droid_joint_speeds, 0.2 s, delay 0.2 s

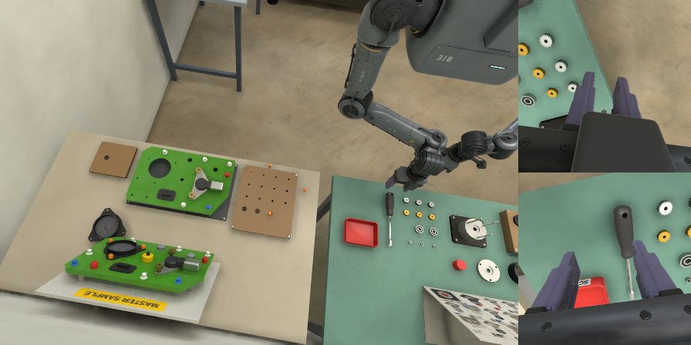R joints 2 -1 -71 89 78 -91 -7, 234 47 136, 0 0 -100, 0 100 0, 60. L joints -31 38 -26 124 -53 -71 -25, 130 202 142, 0 0 -100, -87 49 0, 24. Torso joints 729. Base. Camera 719 -471 1135, -40 -2 -92, -17 98 5

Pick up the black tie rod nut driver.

[-0.01, 0.00, 0.00, 0.00, 0.00, 0.00, 0.00, 0.36, -0.01, 0.01, 0.00, 0.00, 0.01, 0.00, 0.00, 0.75, 0.000, -0.004, 0.052, 0.00]
